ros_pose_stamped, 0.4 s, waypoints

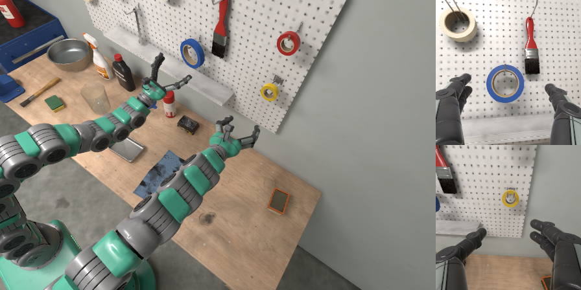R 817 -134 504, 96 19 -22, 22 -97 8, 74, tips 0 -46 146, 12 45 147, -12 45 147. L 836 229 481, 93 7 36, 10 -99 -7, 125, tips 0 72 145, 12 -70 147, -12 -70 146. Camera 415 -352 1105, 41 31 -85, 70 -71 8
right_pose: {position: {x: 0.8167, y: -0.1344, z: 0.5040}, orientation: {x: -0.774, y: -0.111, z: -0.622, w: 0.036}}
right_gripper: {position: 0.0737}
right_thumb: {thumb_x: 0.0000, thumb_y: -0.0460, thumb_z: 0.1457}
right_index: {index_x: 0.0115, index_y: 0.0446, index_z: 0.1468}
right_middle: {middle_x: -0.0115, middle_y: 0.0449, middle_z: 0.1466}
left_pose: {position: {x: 0.8362, y: 0.2286, z: 0.4814}, orientation: {x: -0.566, y: 0.001, z: -0.822, w: 0.064}}
left_gripper: {position: 0.1250}
left_thumb: {thumb_x: 0.0000, thumb_y: 0.0718, thumb_z: 0.1452}
left_index: {index_x: 0.0115, index_y: -0.0702, index_z: 0.1469}
left_middle: {middle_x: -0.0115, middle_y: -0.0704, middle_z: 0.1462}

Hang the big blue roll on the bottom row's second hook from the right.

right_pose: {position: {x: 0.8169, y: -0.1343, z: 0.5039}, orientation: {x: -0.771, y: -0.112, z: -0.626, w: 0.037}}
right_gripper: {position: 0.0747}
right_thumb: {thumb_x: 0.0000, thumb_y: -0.0465, thumb_z: 0.1457}
right_index: {index_x: 0.0115, index_y: 0.0449, index_z: 0.1469}
left_pose: {position: {x: 0.7874, y: 0.2205, z: 0.4846}, orientation: {x: -0.582, y: 0.005, z: -0.811, w: 0.060}}
left_gripper: {position: 0.1251}
left_thumb: {thumb_x: 0.0000, thumb_y: 0.0721, thumb_z: 0.1452}
left_index: {index_x: 0.0115, index_y: -0.0697, index_z: 0.1470}
left_middle: {middle_x: -0.0115, middle_y: -0.0705, middle_z: 0.1461}
